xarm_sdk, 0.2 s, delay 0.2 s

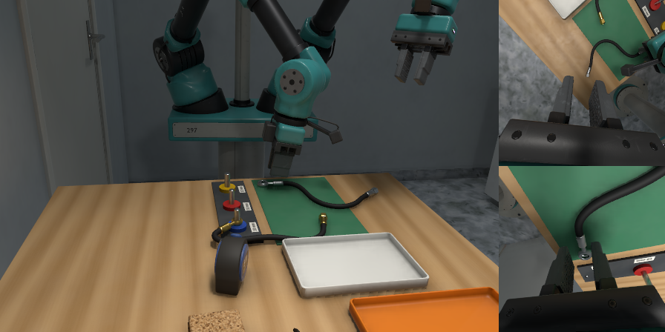R 619 55 44, -1 -18 -98, 100 2 -1, 26. L 695 279 257, 30 -29 -91, -69 -72 0, 24. Camera 1470 -59 387, -93 6 -37, 5 100 2
right.set_servo_cartesian([618.6, 55.1, 44.2, -179.5, 10.1, 91.2])
right.set_gripper_position(235)
left.set_servo_cartesian([694.5, 278.9, 256.6, 179.9, -24.8, -43.6])
left.set_gripper_position(219)

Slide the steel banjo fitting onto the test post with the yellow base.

right.set_servo_cartesian([618.5, 57.2, 17.7, -179.4, 10.1, 91.6])
left.set_servo_cartesian([694.3, 278.7, 256.8, 179.9, -24.9, -43.6])
